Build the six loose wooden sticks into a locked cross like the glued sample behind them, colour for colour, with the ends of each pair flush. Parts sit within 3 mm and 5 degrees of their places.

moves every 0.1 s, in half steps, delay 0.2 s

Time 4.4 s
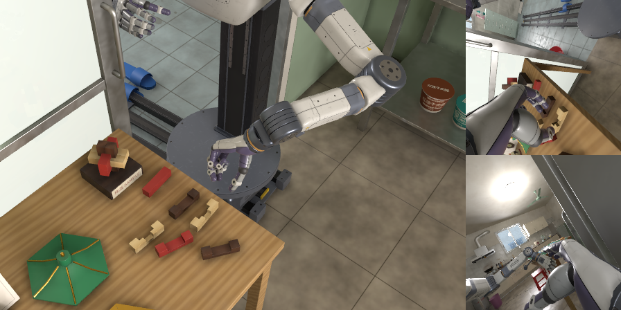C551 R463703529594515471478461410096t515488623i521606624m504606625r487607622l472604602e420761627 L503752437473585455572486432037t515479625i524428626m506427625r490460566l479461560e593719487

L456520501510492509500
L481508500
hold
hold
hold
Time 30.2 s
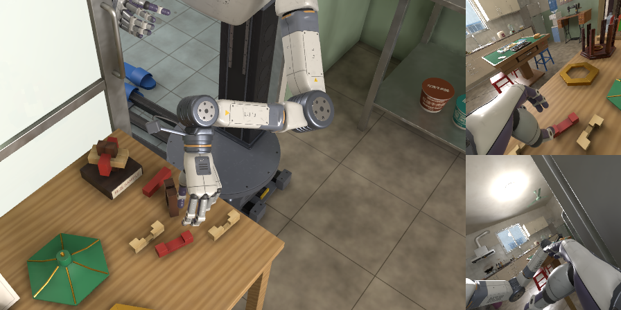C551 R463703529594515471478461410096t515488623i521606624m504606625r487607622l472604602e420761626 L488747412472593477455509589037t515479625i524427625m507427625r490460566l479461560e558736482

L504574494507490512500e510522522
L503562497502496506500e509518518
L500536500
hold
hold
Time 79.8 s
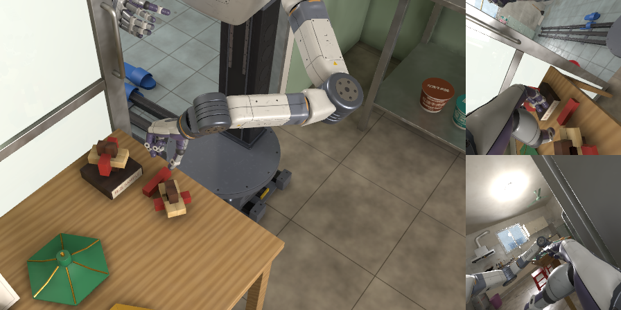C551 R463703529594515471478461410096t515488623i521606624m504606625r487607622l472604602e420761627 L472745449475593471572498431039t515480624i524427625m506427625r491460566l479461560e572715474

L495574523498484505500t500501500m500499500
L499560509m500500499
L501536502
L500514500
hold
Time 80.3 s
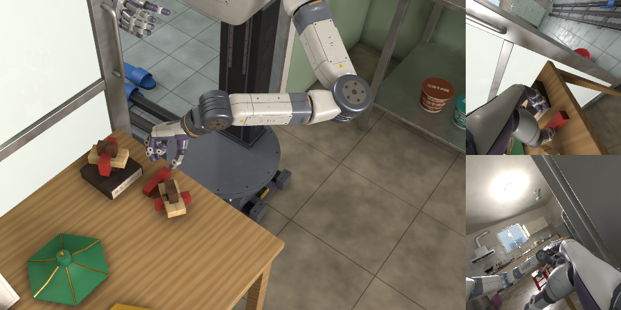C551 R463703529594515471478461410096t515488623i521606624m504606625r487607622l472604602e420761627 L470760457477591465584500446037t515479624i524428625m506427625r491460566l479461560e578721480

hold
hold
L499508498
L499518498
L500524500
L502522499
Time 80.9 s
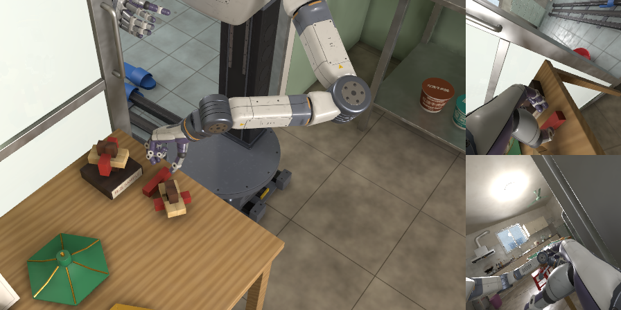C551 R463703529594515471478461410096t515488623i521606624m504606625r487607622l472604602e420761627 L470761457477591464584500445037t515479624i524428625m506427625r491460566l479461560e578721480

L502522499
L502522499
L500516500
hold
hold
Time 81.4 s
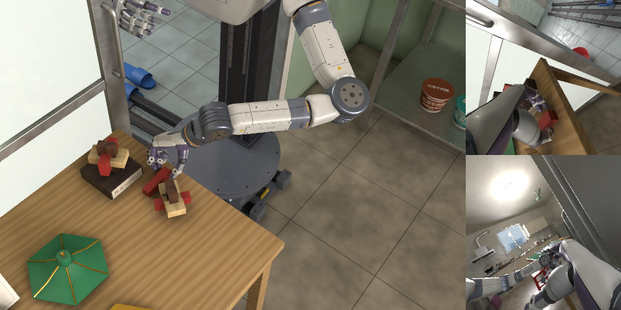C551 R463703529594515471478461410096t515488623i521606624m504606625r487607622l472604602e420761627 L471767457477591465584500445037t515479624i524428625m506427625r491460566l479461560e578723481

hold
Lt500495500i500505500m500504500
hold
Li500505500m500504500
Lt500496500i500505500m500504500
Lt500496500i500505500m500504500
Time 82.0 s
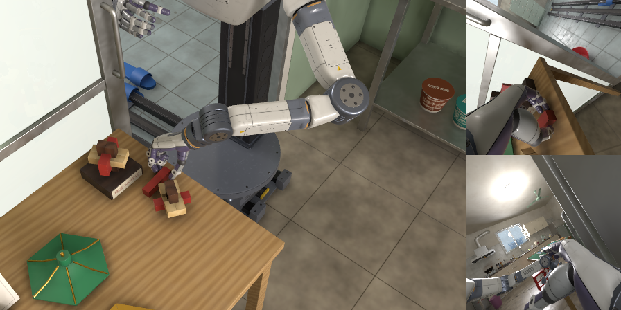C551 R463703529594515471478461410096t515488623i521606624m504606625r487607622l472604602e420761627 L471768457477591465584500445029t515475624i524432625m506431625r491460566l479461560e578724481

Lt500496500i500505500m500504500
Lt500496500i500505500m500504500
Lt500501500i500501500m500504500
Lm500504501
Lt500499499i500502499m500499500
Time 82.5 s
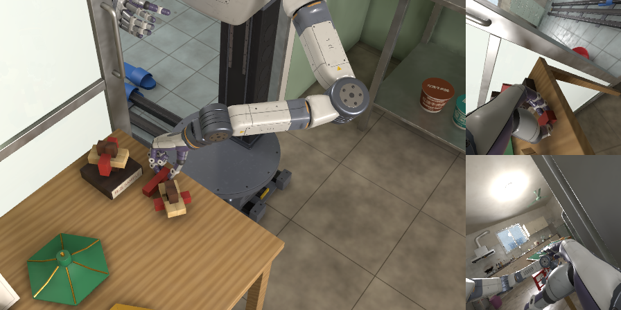C551 R463703529594515471478461410096t515488623i521606624m504606625r487607622l472604602e420761627 L470768457477591465584500445020t515472625i524438626m506436625r491460566l479461560e578724481

Lt501489498i499506499m500502499r499500499l500500499
Lt502481495i498509497m500506497r500500497l500500497
Lt502477493i498512496m499510496r500500497
Lt502479493r500500497l501500497
Li498512496r500500497l501500497
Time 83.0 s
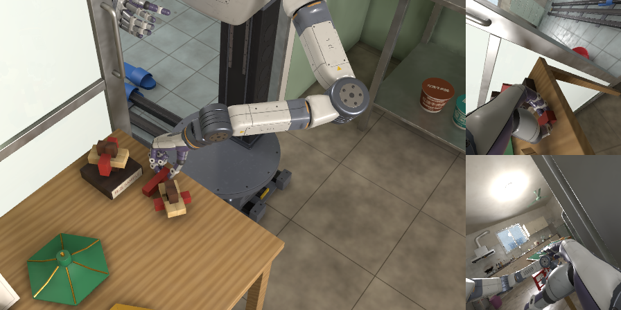C551 R463703529594515471478461410096t515488623i521606624m504606625r487607622l472604602e420761627 L471768457477591465584500445017t515470624i524439626m507438625r490460564l479461558e578724481

Lr500500497
Lr500500497l500500498
Lr500500497l500500498
hold
L500498500
L500488500r499499499l500499499
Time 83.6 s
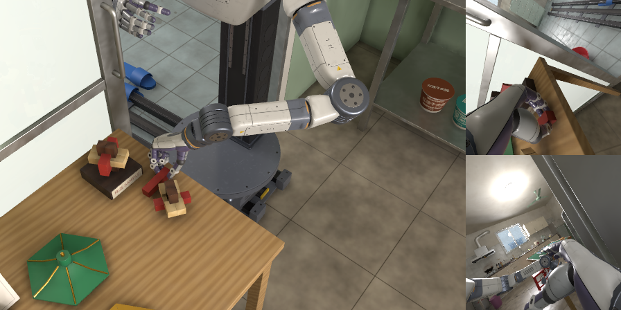C551 R463703529594515471478461410096t515488623i521606624m504606625r487607622l472604602e420761627 L471768457477591465584500445017t515470624i523439626m506438625r491460559l479461553e578724481

L500474500
L499448498
L501426497500502500500r500499499l500499499
L512408493500508500500
L527406486500514500500
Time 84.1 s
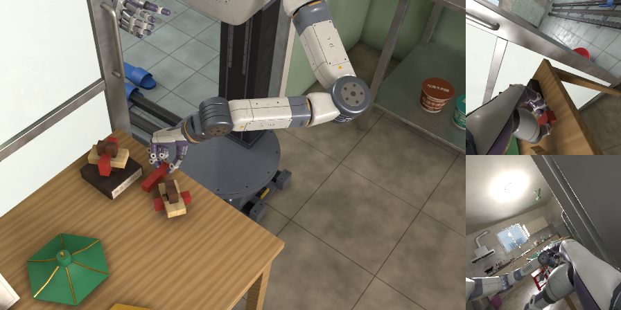C551 R463703529594515471478461410096t515488623i521606624m504606625r487607622l472604602e420761627 L470761457477591465584500445017t515470624i523439626m506438625r490459557l479460552e578722480

L547422477500526500500r500499499l500499499
L561446468502534499500
L569464462502540499500
L569468462500540500500
L571472462500542500500
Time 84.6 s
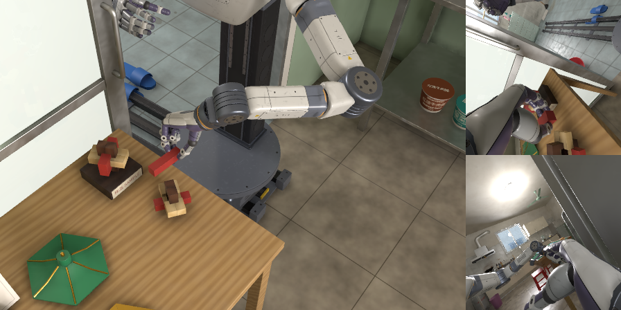C551 R463703529594515471478461410096t515488623i521606624m504606625r487607622l472604602e420761627 L480742452471591470572500430017t515470624i523439626m506438625r490458556l478458551e582713478

L569478462500540500500
L569494462500540500500e500484494
L566520464501538497500e496492495
L549560472501528497500e494510500
L528590484499518498500e496522506
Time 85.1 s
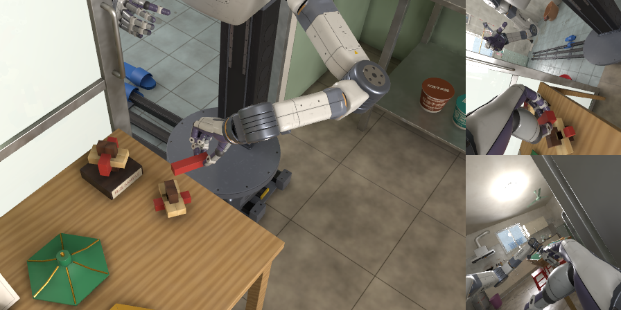C551 R463703529594515471478461410096t515488623i521606624m504606625r487607622l472604602e420761627 L497737444461590481544500410017t515470624i523439626m506438625r490458556l478458551e585709478

L511594494
L504572499
L502540499
hold
hold
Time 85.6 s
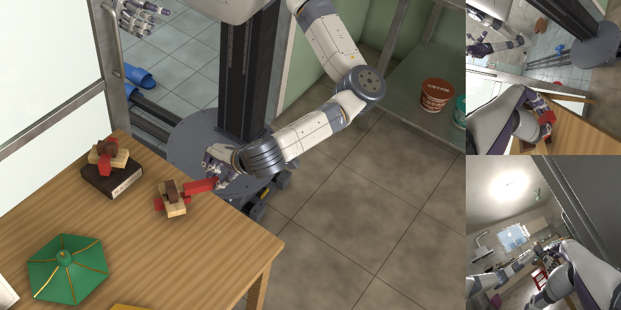C551 R463703529594515471478461410096t515488623i521606624m504606625r487607622l472604602e420761627 L503755441460591486533500406017t515470624i523439626m506438625r490458556l478458551e584713479

hold
Li498513496r500499500l501501502
hold
Ll501501502
Ll501502501
hold
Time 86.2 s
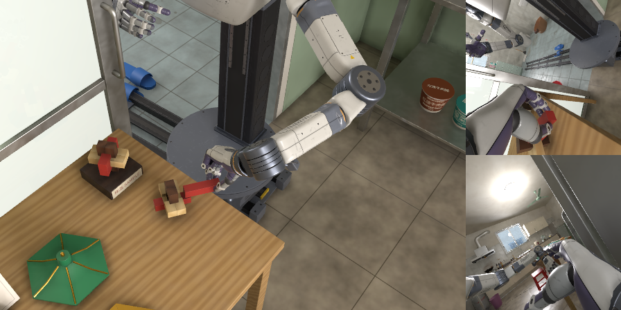C551 R463703529594515471478461410096t515488623i521606624m504606625r487607622l472604602e420761627 L503756441461591486533500406017t515470624i523439626m506438625r490457556l479459552e584713479

Ll501502501
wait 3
L496498501503494497500
L491496503507490491500
L489494504509488488500
L489494504507488489500
L492494501504492494500
L491496499503496497500
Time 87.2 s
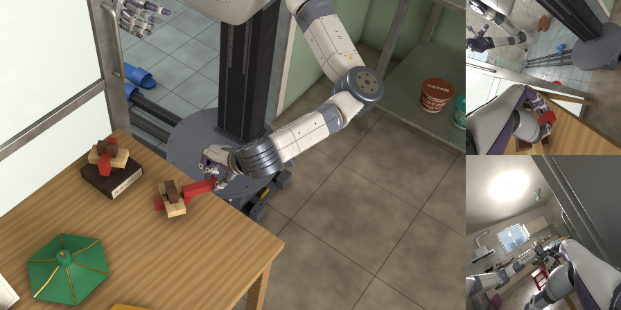C551 R463703529594515471478461410096t515488623i521606624m504606625r487607622l472604602e420761627 L502756442466593487538502408017t514470624i523439626m506438625r490457556l479462553e583713478

L493498498
L493500498501500497500
L496500499
hold
L499500503
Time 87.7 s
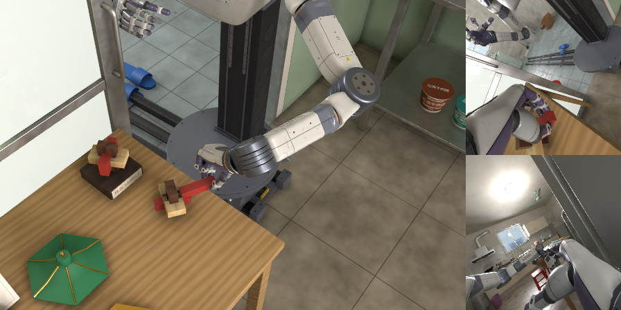C551 R463703529594515471478461410096t515488623i521606624m504606625r487607622l472604602e420761627 L500755442470595488542502409017t514470624i523439626m506438625r490457556l479462553e581713477

hold
L497498499497504497500
L496498495494508496500
L495498491492510494500
L495500491492508494500
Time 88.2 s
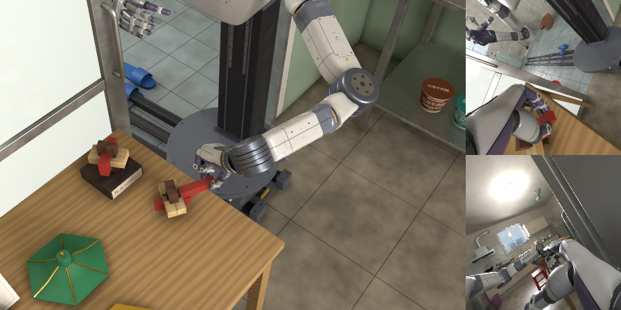C551 R463703529594515471478461410096t515488623i521606624m504606625r487607622l472604602e420761627 L499755442470595488541501409017t515470624i523439626m506438625r490457556l479462553e580713477

L494498494494506496500
L492500496
L494500496505500502500
L496500495513498506500
L499498496520498508500
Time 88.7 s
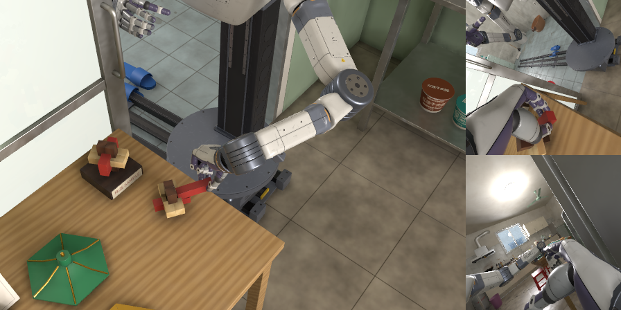C551 R463703529594515471478461410096t515488623i521606624m504606625r487607622l472604602e420761627 L498755440473595485536495407017t514470624i523439626m506438625r490457556l479462553e576713475

L499500496517498507500
L499500498505498502500
L498502501494500500500
L499500504487502498500
L499502503487502498500
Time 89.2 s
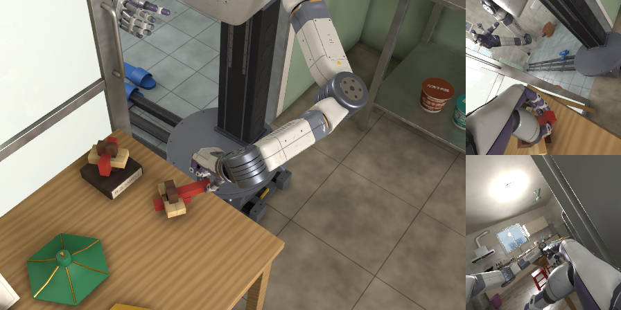C551 R463703528594515471478461410096t515488623i521606624m504606625r487607622l472604602e420761627 L497755439469595495537507407017t514470624i523439626m506438625r490457556l479462553e574715474

L498504501491500503500
L497508499497500510500
L497508497500500513500
L497508497500500513500
hold
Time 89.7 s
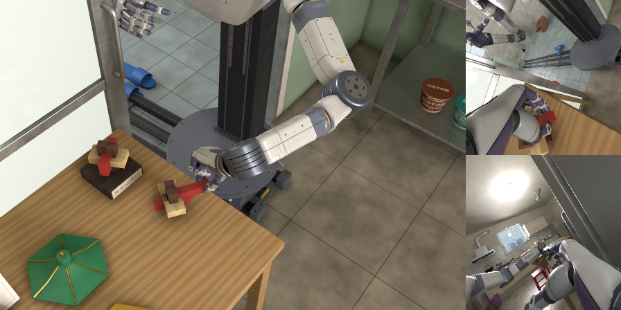C551 R463703529594515471478461410096t515488623i521606624m504606625r487607622l472604602e420761627 L497756439467594487536500407017t514470624i523439626m506438625r490457556l479462553e576715475

hold
hold
L495500498501500502500
L490502495499500504500
L485502495
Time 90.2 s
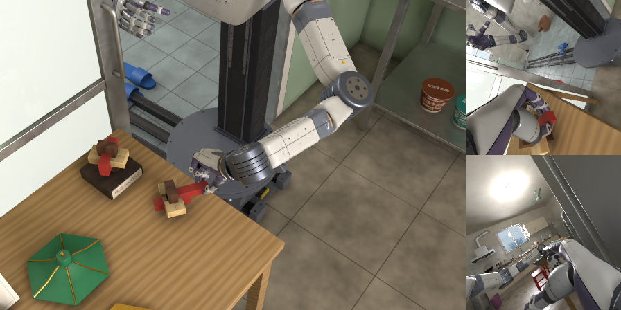C551 R463703529594515471478461410096t515488623i521606624m504606625r487607622l472604602e420761627 L496757439462592487536502407017t514470624i523439626m506438625r490457556l479462553e577716476

L486502497497500503500
L488500496494500500500
L490498497491500499500
L492498496498504501500
L498500494507508502500
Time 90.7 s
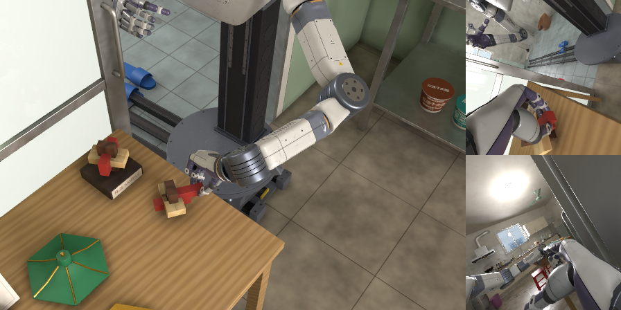C551 R463703529594515471478461410096t515488623i521606624m504606625r487607622l472604602e420761627 L493757438460591486536501407017t514470624i523439626m506438625r490457556l479462553e575717476

L500502494511510502500
L500500494510508503500
L499498498503504501500
L499498503496500499500
L499500504490498497500
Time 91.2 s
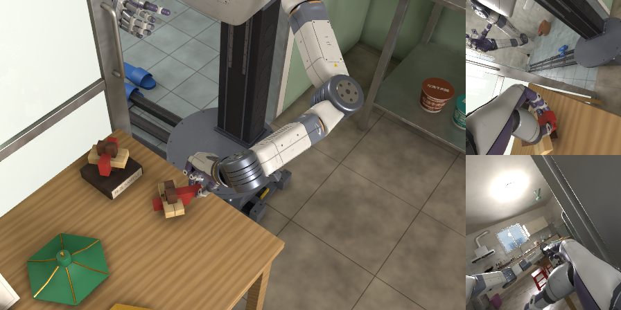C551 R463703528594515471478461410096t515488623i521606624m504606625r487607622l472604602e420761627 L492757437458590491531505405017t514470624i523439626m506438625r490457556l479462553e571717474

L497500503490496497500
L492500501496496499500
L489500498500496500500
L488500496503496501500
L488500496504496501500
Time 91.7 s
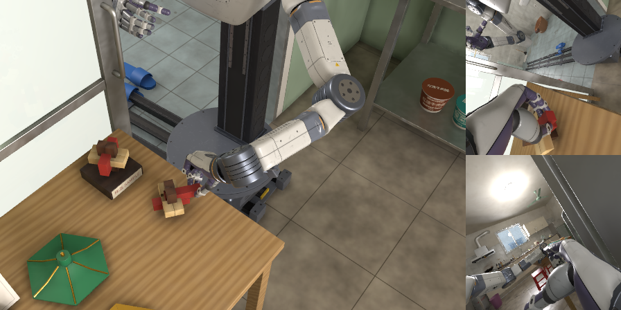C551 R463703529594515471478461410096t515488623i521606624m504606625r487607622l472604602e420761627 L491757437460590486532500405017t514470624i523439626m506438625r490457556l479462553e573717475

L490500497
Le499494498
hold
hold
L500498500501500502500
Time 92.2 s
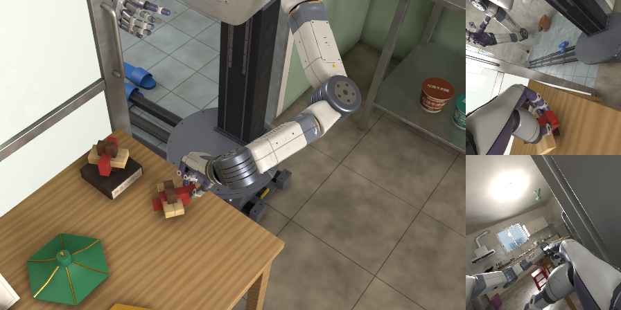C551 R463703529594515471478461410096t515488623i521606624m504606625r487607622l472604602e420761627 L489757436460591488535502406017t514470624i523439626m506438625r490457556l479462553e570717474

hold
L500500500
hold
L497500499
L492500496
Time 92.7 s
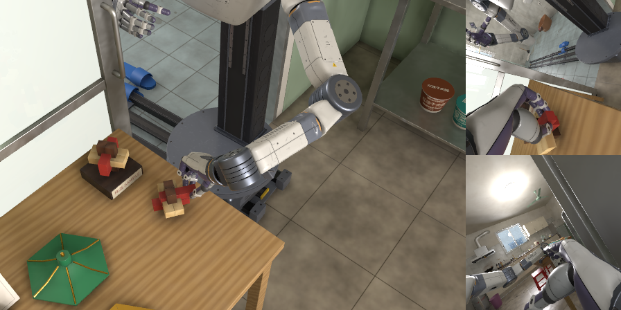C551 R463703529594515471478461410096t515488623i521606624m504606625r487607622l472604602e420761627 L489757436459590488535503406017t514470624i523439626m506438625r490457556l479462553e571716474

L488500496
L485500495499500498500
L483500495
L484500497
L489502498
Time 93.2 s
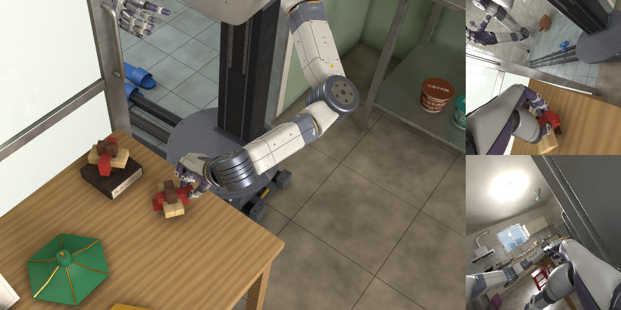C551 R463703529594515471478461410096t515488623i521606624m504606625r487607622l472604602e420761627 L487757435459591488535503406017t514470624i523439626m506438625r490457556l479462553e568717473

L495500498498502501500
hold
hold
hold
Lt501489497i499506498m500505498
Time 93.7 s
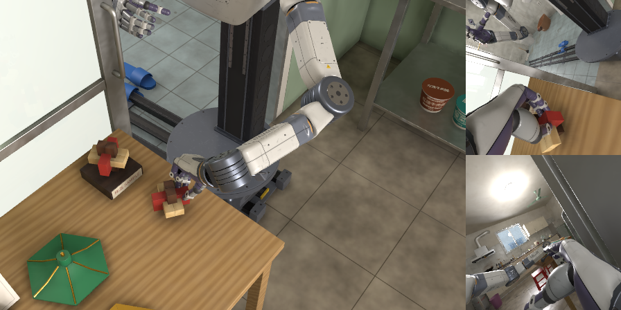C551 R463703529594515471478461410096t515488623i521606624m504606625r487607622l472604602e420761627 L485757435459591487534502406016t514470624i523439626m506438625r490457556l479462553e566717473

Lt499500500i500501500m500501500
Lt500502500i500498500m500498500
Lt500504500i500496500m500496500
Lt501509500i500487500m500489500r500501502l500500501
Lt501510500i500487500m500489500r500502504l500500503
Lt501506500i500492499r500501503
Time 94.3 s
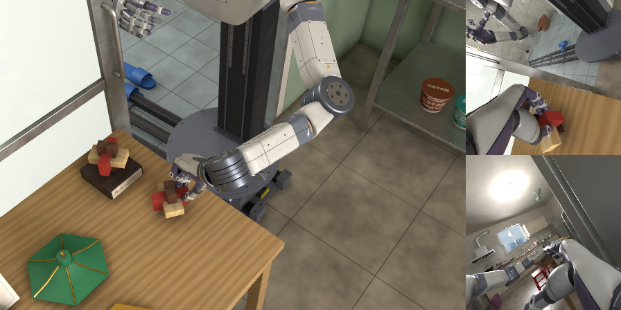C551 R463703529594515471478461410096t515488623i521606624m504606625r487607622l472604602e420761627 L485757435459590487534502406024t514474624i523436626m506435625r490457556l479462553e566717473

Lr500501506
Ll500500502
Lt500499500r500501505
Ll500500502
hold
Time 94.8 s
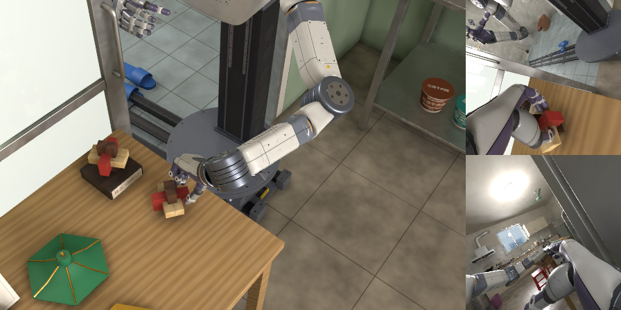C551 R463703529594515471478461410096t515488623i521606624m504606625r487607622l472604602e420761627 L485757435459590487534502406042t515482624i523425625m506425625r490460564l479462557e566717473

hold
L500488500l500499501
L501474502
L505452509
L511436519
L522422539
L532416559502500499500
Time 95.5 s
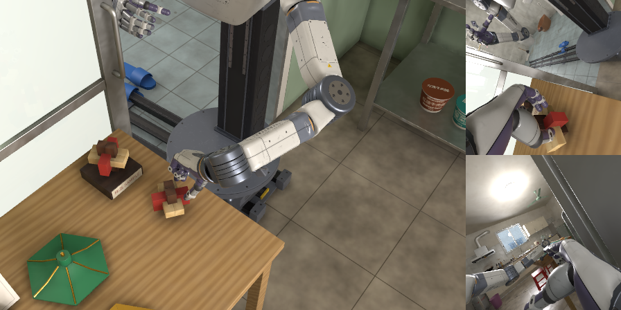C551 R463703529594515471478461410096t515488623i521606624m504606625r487607622l472604602e420761627 L485752435459590487534502406041t515481624i523425625m506425625r490460566l478461559e567715472

L538414569e566466512
L537416567
L530430555
L523448541
L513472523
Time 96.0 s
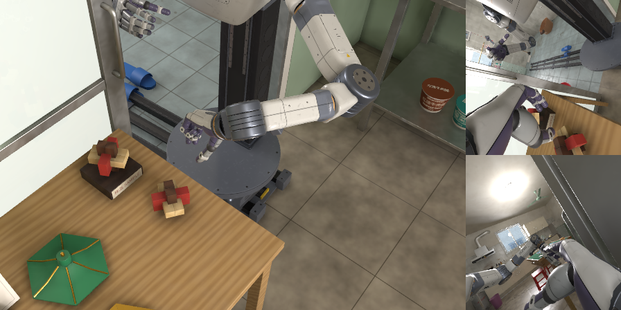C551 R463703529594515471478461410096t515488623i521606624m504606625r487607622l472604602e420761627 L492732449460591487534501406041t515481624i523425625m506425625r490460566l478461559e580708475

hold
hold
hold
hold
hold
